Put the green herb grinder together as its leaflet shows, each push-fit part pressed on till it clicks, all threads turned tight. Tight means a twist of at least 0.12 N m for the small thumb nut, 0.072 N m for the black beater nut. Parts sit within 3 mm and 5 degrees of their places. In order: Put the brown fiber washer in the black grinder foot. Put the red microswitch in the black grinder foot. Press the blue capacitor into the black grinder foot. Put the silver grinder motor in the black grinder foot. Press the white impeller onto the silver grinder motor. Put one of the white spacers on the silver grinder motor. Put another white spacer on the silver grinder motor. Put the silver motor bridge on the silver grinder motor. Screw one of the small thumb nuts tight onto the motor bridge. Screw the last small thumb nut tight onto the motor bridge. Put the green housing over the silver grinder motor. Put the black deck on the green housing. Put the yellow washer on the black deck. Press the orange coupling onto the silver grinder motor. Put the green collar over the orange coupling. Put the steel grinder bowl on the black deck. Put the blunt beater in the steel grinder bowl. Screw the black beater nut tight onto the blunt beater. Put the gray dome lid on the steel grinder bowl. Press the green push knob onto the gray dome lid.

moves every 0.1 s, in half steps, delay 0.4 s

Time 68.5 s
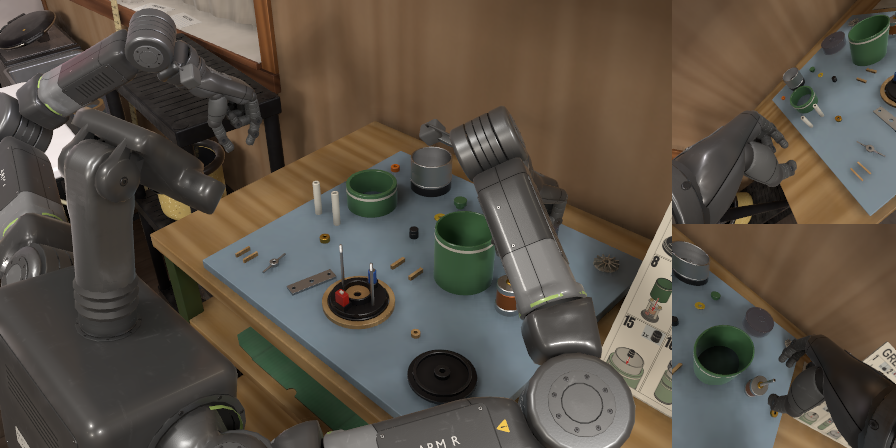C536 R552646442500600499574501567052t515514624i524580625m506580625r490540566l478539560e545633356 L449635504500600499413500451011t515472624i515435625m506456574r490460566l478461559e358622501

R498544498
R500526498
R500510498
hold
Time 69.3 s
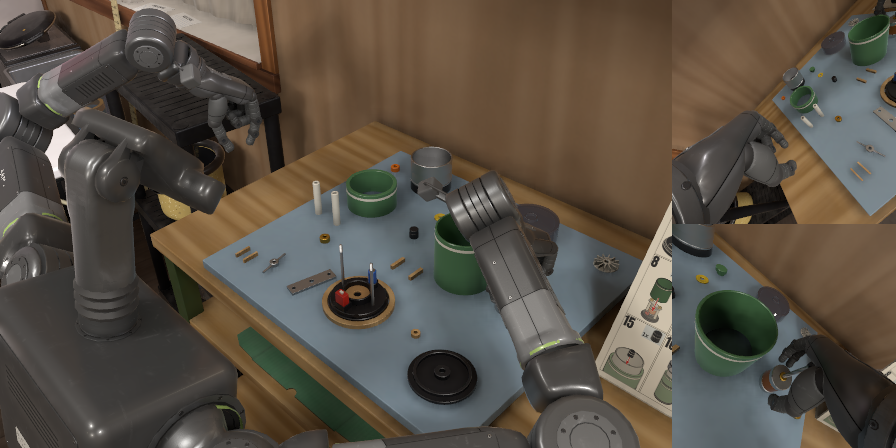C536 R552667442500600499574501567052t515514624i524580625m506580625r490540566l478539560e546643352 L449635504500600499413500451011t515472624i515435625m506456574r490460566l478461559e358622501

Rt500504500i500495500m500495500
Rt500504500i500495500m500495500
Ri500495500m500495500
Rt500504500i500495500m500499500
Rt500502500i499499500m500499500
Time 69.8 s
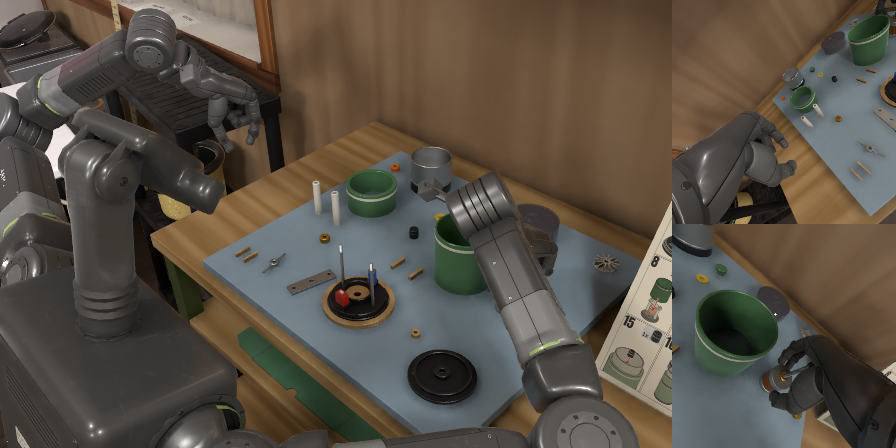C536 R551667442500600499574501567041t515519624i524575625m506575625r490540566l478539560e546643352 L449635504500600499413500451011t515472624i515435625m506456574r490460566l478461559e358622501

Rt501509498i499497499m500496498r500500498l501500498
Rt501515496i499494498m500492497r500500497l501500497
Rt501517496i499492498m500491497r500500497
Ri499491498r500500497l501500497
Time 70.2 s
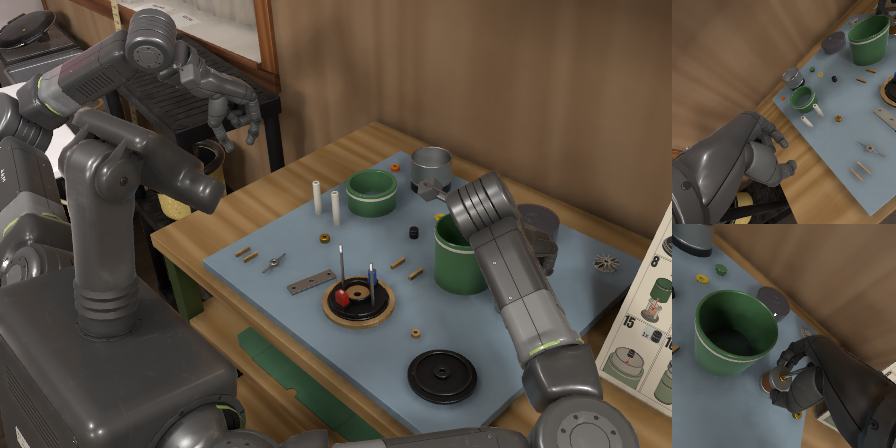C536 R552667442500600499574501567035t515521625i524571626m506572626r490540566l478539560e546643352 L449635504500600499413500451011t515472624i515435625m506456574r490460566l478461559e358622501

Rr500500497
Rr500500497l501500498
Rr500500497l500500498
hold
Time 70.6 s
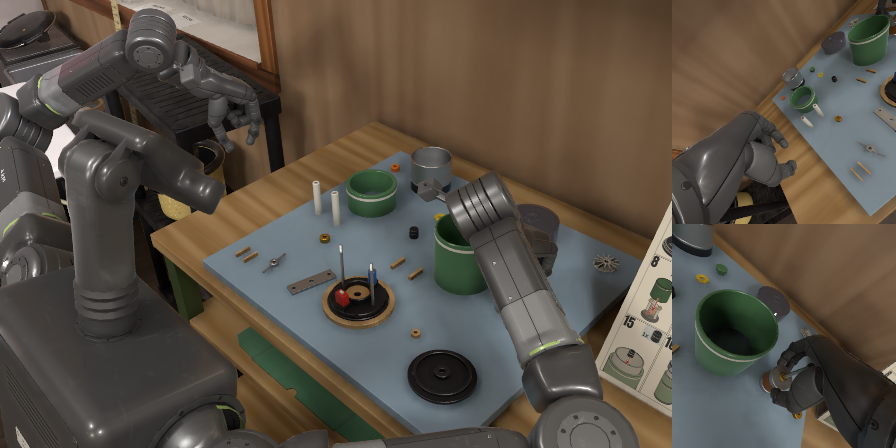C536 R551667442500600499574501567033t515523624i524571625m506571625r490540563l479539556e546643352 L449635504500600499413500451011t515472624i515435625m506456574r490460566l478461559e358622501

R498486498i499492499r500501497l500501498
R498464498
R500436498
R500414498i499492498r500501499l500501499
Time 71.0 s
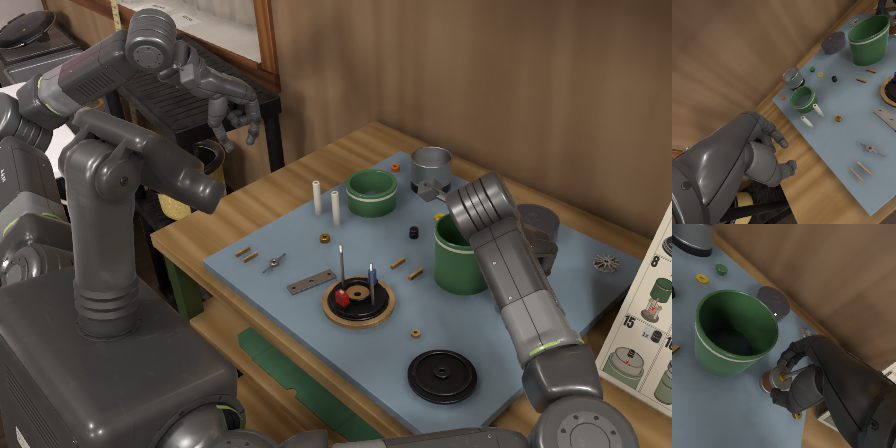C536 R551667442500600499574501567033t515523624i524570625m506571625r490540560l479539554e546643352 L449635504500600499413500451011t515472624i515435625m506456574r490460566l478461559e358622501

R496410500500496500500
R490420502500490500500
R472430501500482500500t502517496r499501499l500501499
R444436503500474500500
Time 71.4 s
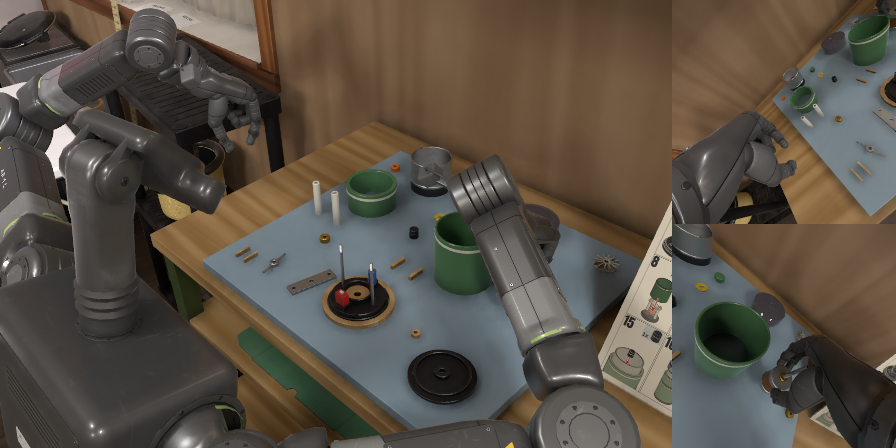C536 R552657442500600499574501567033t515523624i524570625m507571625r490541557l479540552e546638353 L449635504500600500413500451011t515472624i515435625m506456574r490460566l478461559e358622501

R418442508500470500500
R399452509500470500500
R389464511500470502500
R385474510500472502500
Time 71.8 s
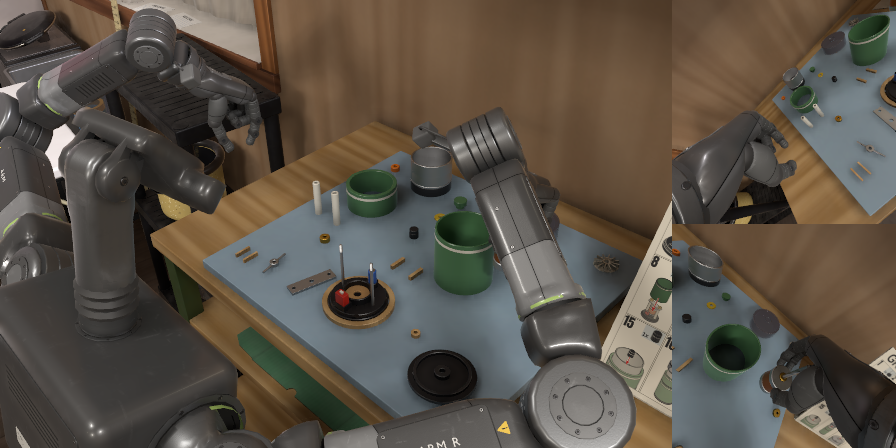C536 R546642443500600499566501575033t515523624i524570625m507571625r490542556l478542551e544631357 L449635504500600499413500451011t515472624i515435625m506456574r490460566l478461559e358622501

R385486508500474502500
R385496508500474500500
R389510509500472500500
R397524509502470502500
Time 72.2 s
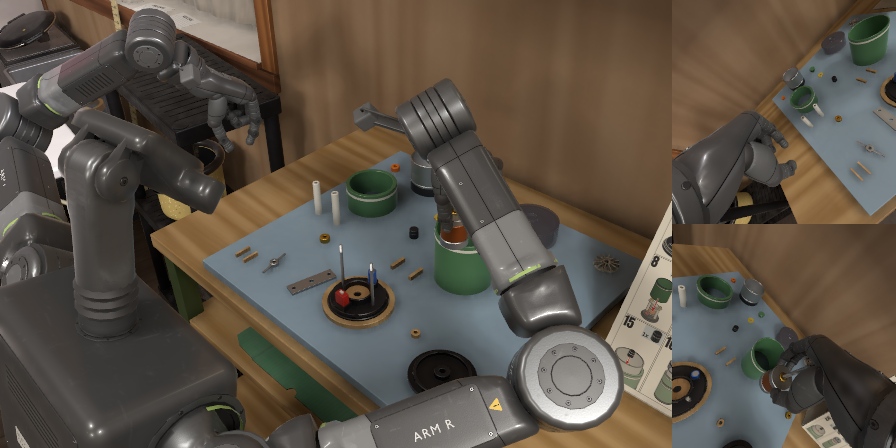C536 R524635445500600498549502587033t515523624i524570625m507571625r490542556l478542551e542626363 L449635504500600499413500451011t515472624i515435625m506456574r490460566l478461559e358622501

R422542506502470502500
R450558502500472502500
R476568497500480502500
R492572496
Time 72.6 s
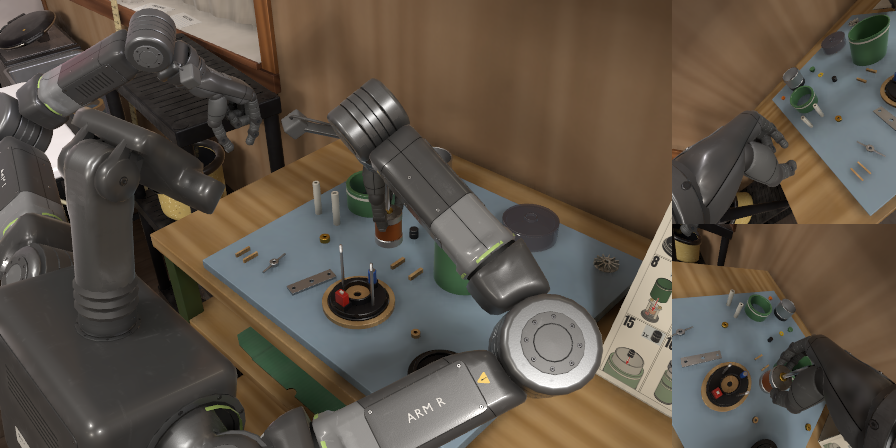C536 R505636447501600498534501594033t515523624i524570625m507571625r490542556l478542551e540624370 L449635504500600499413500451011t515472624i515435625m506456574r490460566l478461559e358622501

R498564496500498500500
R500548496
R500526498
R500510498
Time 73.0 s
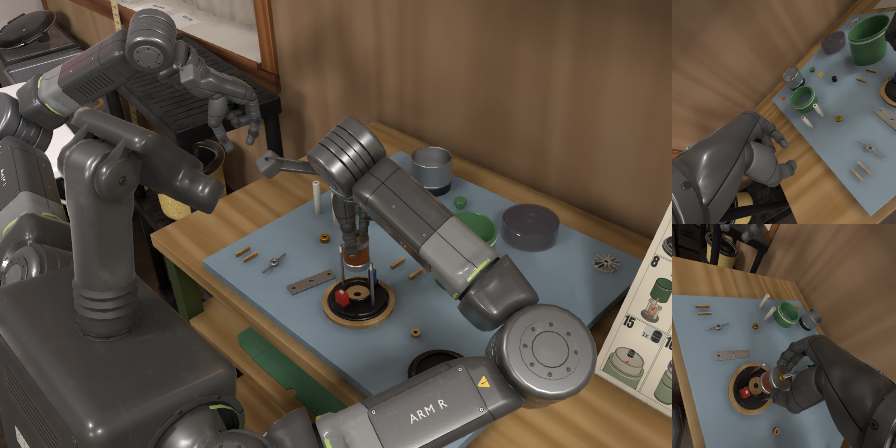C536 R495648448500600499518501598033t515523624i524570625m507571625r490542556l478542551e541631373 L449635504500600499413500451011t515472624i515435625m506456574r490460566l478461559e358622501

hold
hold
hold
hold
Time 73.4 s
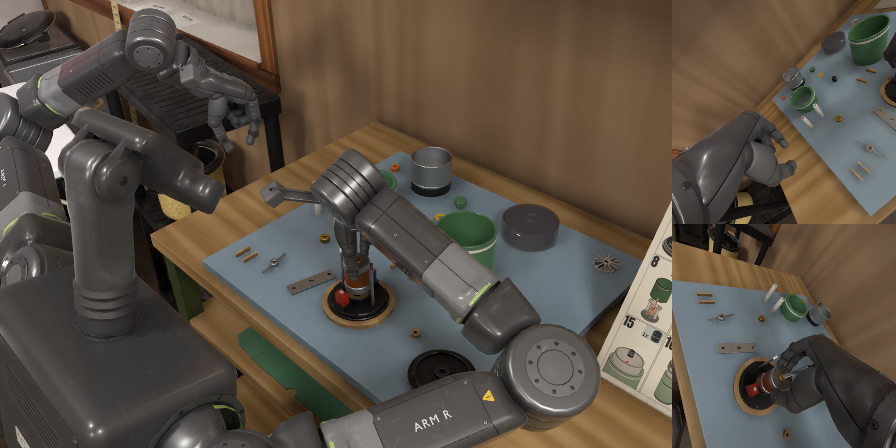C536 R495658448500600498517502598033t515523624i524570625m507571625r490542556l478542551e542638371 L449635504500600499413500451011t515472624i515435625m506456574r490460566l478461559e358622501

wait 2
R498498498
R498502500
R498504500
R500504500
R500502498
R500502496
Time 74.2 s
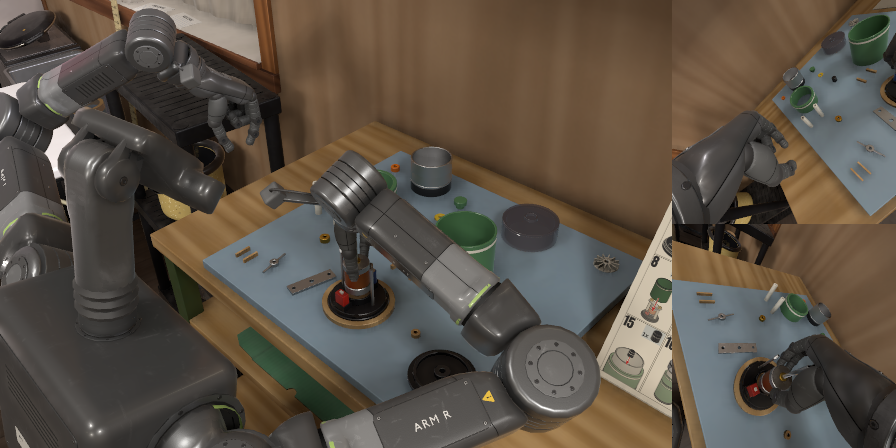C536 R495658448500600498517502598033t515523624i524570625m507571625r490542556l478542551e542638371 L449635504500600499413500451011t515472624i515435625m506456574r490460566l478461559e358622501

R500502496
R500502498
R500502498
R500502496
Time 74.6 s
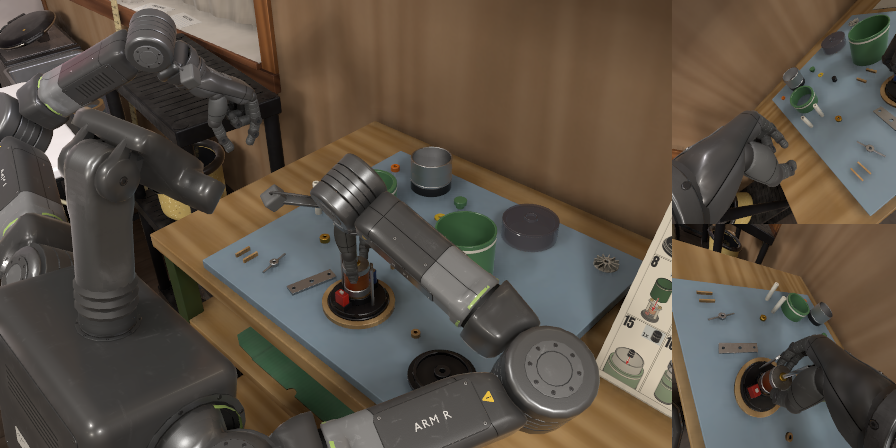C536 R495660449500600498517502598033t515523624i524570625m507571625r490542556l478542551e542639371 L449635504500600499413500451011t515472624i515435625m506456574r490460566l478461559e358622501

R500502496
R498502496
R498502498
R498502498
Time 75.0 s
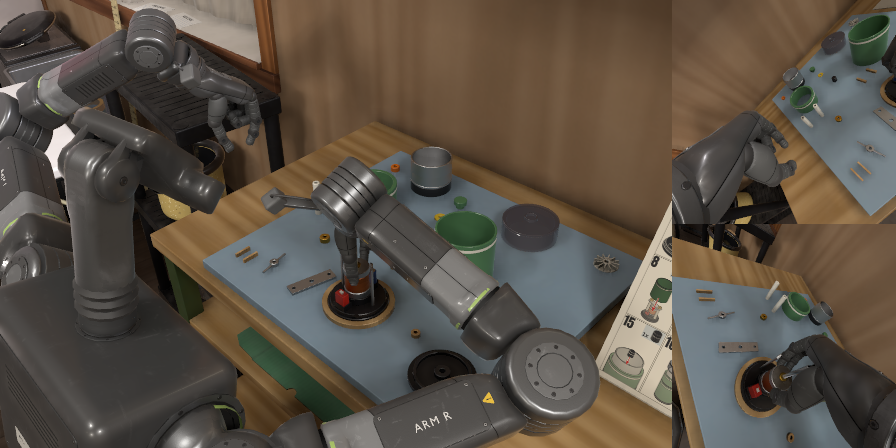C536 R495661449500600498517502598033t515523624i524570625m507571625r490542556l478542551e542640371 L449635504500600499413500451011t515472624i515435625m506456574r490460566l478461559e358622501

R500500498
hold
hold
Rt501509498i499496499m500496499
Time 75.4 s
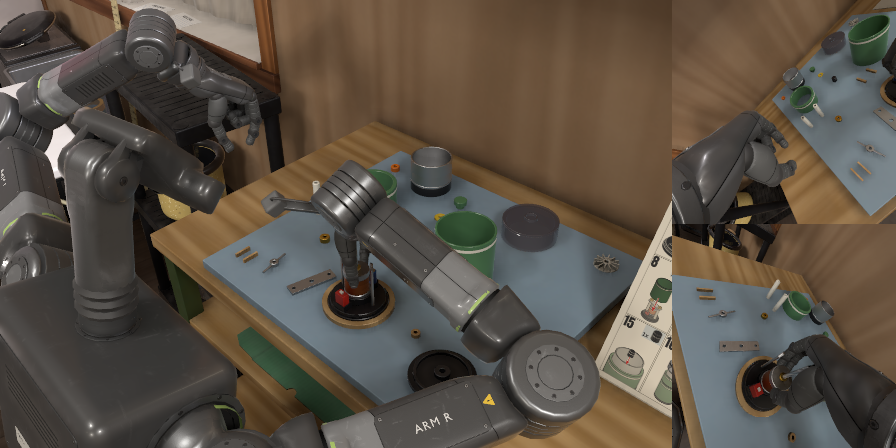C536 R495661449500600498517502598033t515523624i524570625m507571625r490542556l478542551e542640371 L449635504500600499413500451011t515472624i515435625m506456574r490460566l478461559e358622501

R500498498t499500500i500499500m500499500
R500496496t500499500i500501500m500501500
Rt500499500i500502500m500502500
Rt500499500i500503500m500503500
Rt500498500i500503500m500503500
Rt500497500i500503500
Rr500499502l500499501
R500486498t500495500i500504500m500504500r500498506l501498505
R500466498i500504500l500499504
R506444498500506500500l501498504
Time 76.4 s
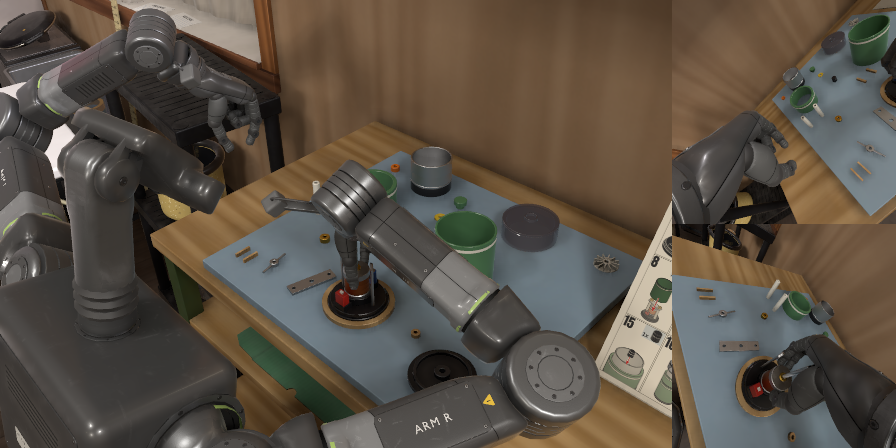C536 R495661448500600498517502598042t515518624i524575625m507575625r490542556l478542551e542640371 L449635504500600499413500451011t515472624i515435625m506456574r490460566l478461559e358622501

R516430499502516500500r500500502l501498503
R538428502502524500500r500500502l501499503
R566438507500528500500r500500502
R588456510500528500500r500500502
R603472513500528500500r500500502l500500501
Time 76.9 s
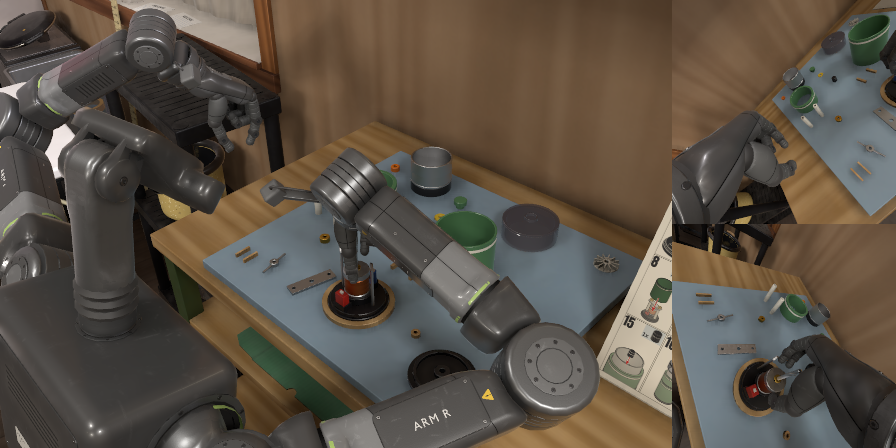C536 R496656449500600498519502598049t515514624i524579625m507579625r490540562l478540555e542637372 L449635504500600499413500451011t515472624i515435625m506456574r490460566l478461559e358622501

R609486513502526498500l500500501
R611498513502524498500
R611506513500522498500
R609512513500520500500
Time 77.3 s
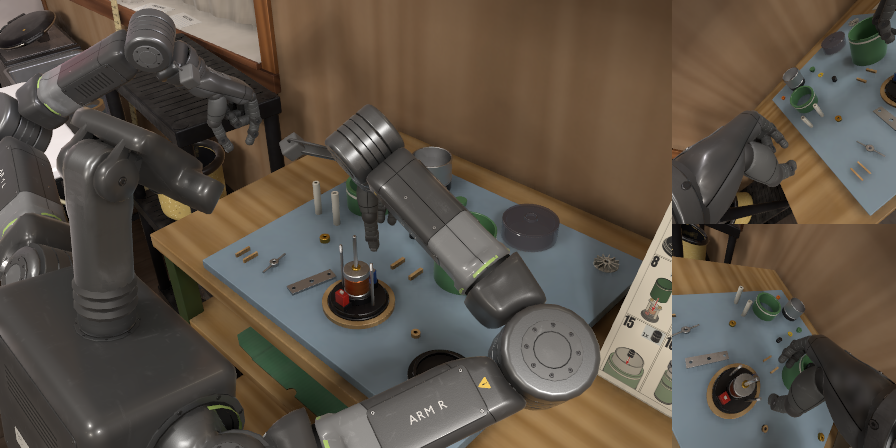C536 R510643451499600499538501592050t515514624i524579625m507579625r490540565l479539558e541629369 L449635504500600499413500451011t515472624i515435625m506456574r490460566l478461559e358622501

R609518513500520500500
R607522513502520498500
R609524513502520498500
R607528513502520498500
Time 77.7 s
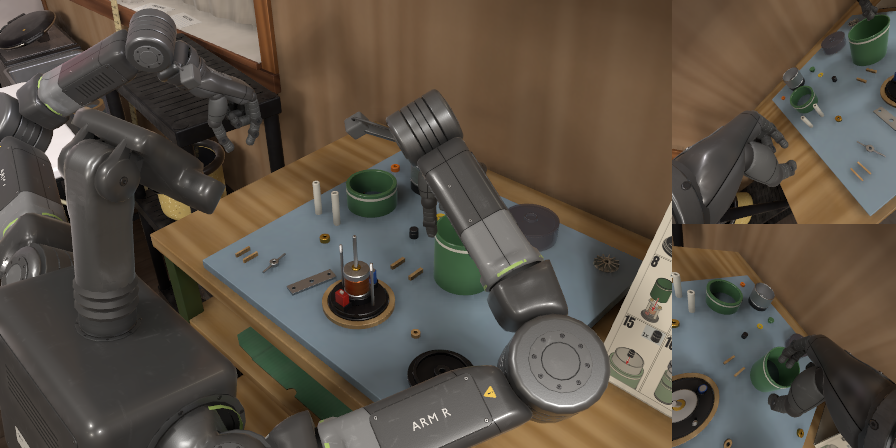C536 R530643454499600499551501586050t515514624i524579625m507579625r490540566l479539559e542630367 L449635504500600499413500451011t515472624i515435625m506456574r490460566l478461559e358622501

R605530513502520498500
R603532513500520498500
R603536513500520498500
R603540513502522498500
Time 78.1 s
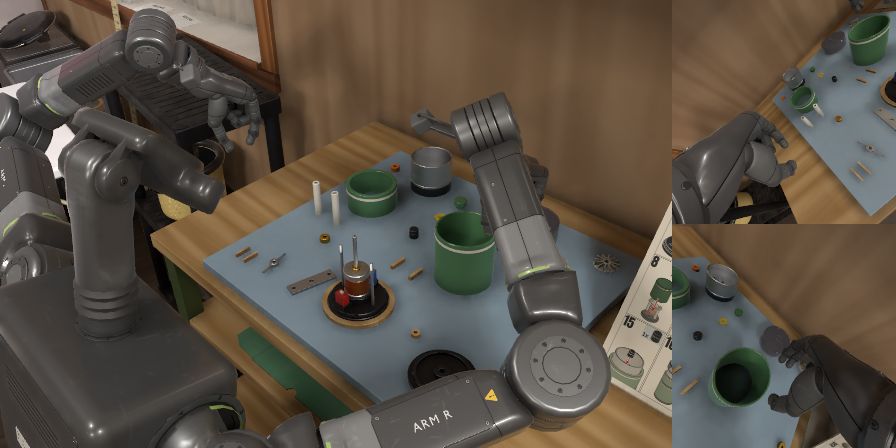C536 R555648458499600499564501577050t515514624i524579625m507579625r490540566l479539559e542633368 L449635504500600500413500451011t515472624i515435625m506456574r490460566l478461559e358622501

R597544515502524498500
R588544512502526498500
R570544509502528498500
R548542506502528498500
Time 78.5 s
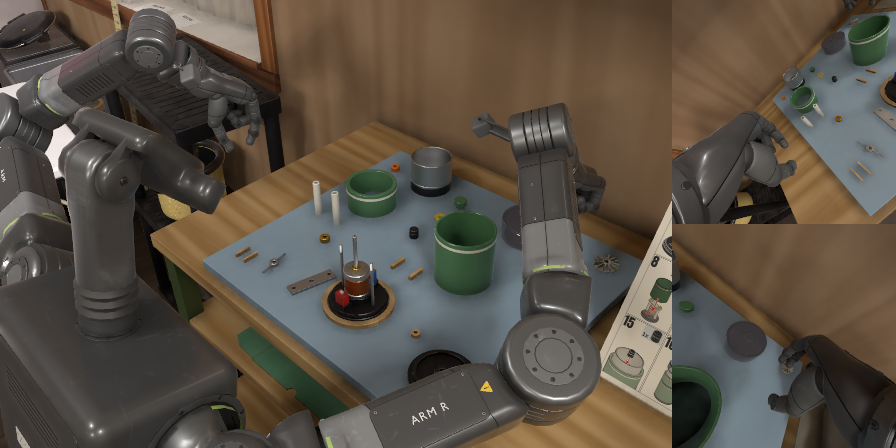C536 R576655460499600499575501567050t515514624i524579625m507579625r490540566l479539559e541635373 L449635504500600500413500451011t515472624i515435625m506456574r490460566l478461559e358622501

R524538505502520498500
R508534500500512498500
R502524498
hold
